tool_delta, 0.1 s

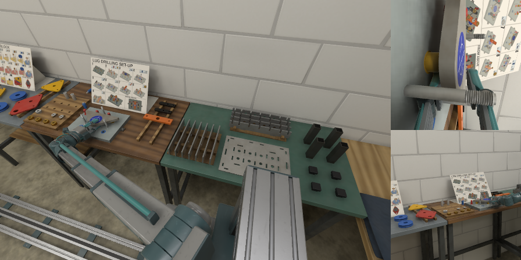R -575 733 763, 34 18 92, 6 -98 17, 28. Base. Camera 786, 0 72 70, 100 0 0

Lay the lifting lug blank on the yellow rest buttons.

R500499496500500500499 B500500500
